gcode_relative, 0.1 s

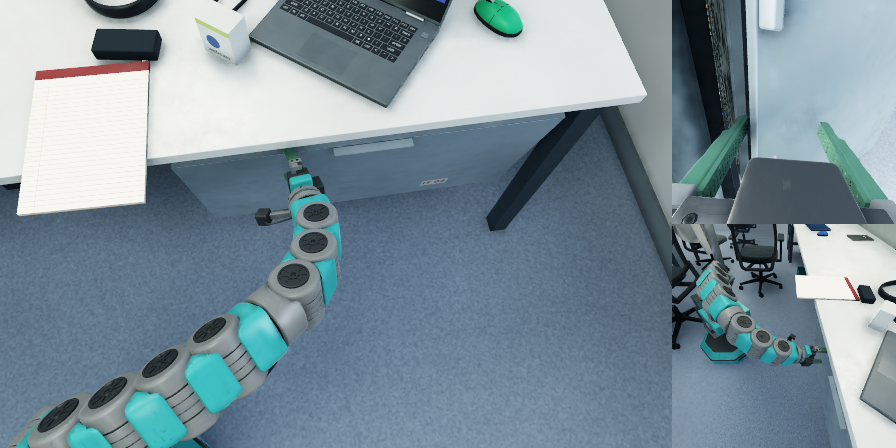R 805 119 611, 50 75 -44, -31 -31 -90, 80. Camera 450 -267 1514, 31 23 -92, 59 -80 0

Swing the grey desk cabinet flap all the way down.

G91 G1 X-4.3 Y-3.5 Z-1.8 A-1.1 B0.9 C0.3 S80.0
